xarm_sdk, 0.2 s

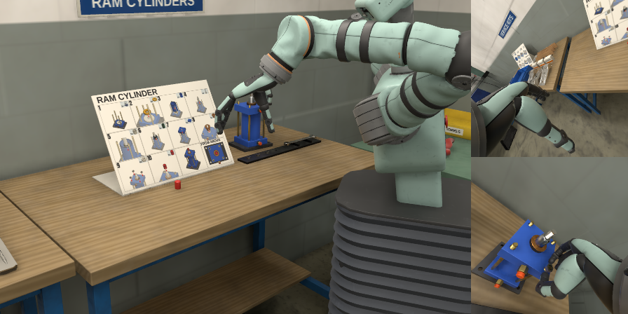R 533 -376 158, -1 0 -100, 68 -73 0, 12, tips 15 22 90, 15 56 92, 5 37 61. L 328 436 308, 0 0 -100, -94 -35 0, 81, tips 13 10 103, 18 -89 104, 3 -90 105. Base. Camera 25 1327 576, 32 -89 -33, -94 -35 1
right.set_servo_cartesian([532.7, -375.8, 157.7, -179.8, 0.5, 43.2])
right.set_gripper_position(125)
right.move_thumb(14.7, 22.1, 90.3)
right.move_index(14.7, 56.2, 91.7)
right.move_middle(5.5, 36.8, 61.1)
left.set_servo_cartesian([328.2, 436.5, 308.3, -179.9, 0.0, -69.7])
left.set_gripper_position(850)
left.move_thumb(12.7, 10.3, 103.3)
left.move_index(17.8, -89.0, 104.3)
left.move_middle(3.4, -89.5, 105.2)
base.move(0.0, 0.0, 0.0)

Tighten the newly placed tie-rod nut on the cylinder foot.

right.set_servo_cartesian([532.9, -377.3, 157.4, -179.8, -0.2, 64.5])
right.set_gripper_position(129)
right.move_thumb(14.0, 22.1, 90.3)
right.move_index(14.5, 55.5, 91.6)
right.move_middle(5.5, 36.9, 61.4)
left.set_servo_cartesian([328.1, 436.0, 308.5, -179.9, 0.0, -69.7])
base.move(0.2, 0.0, 0.0)
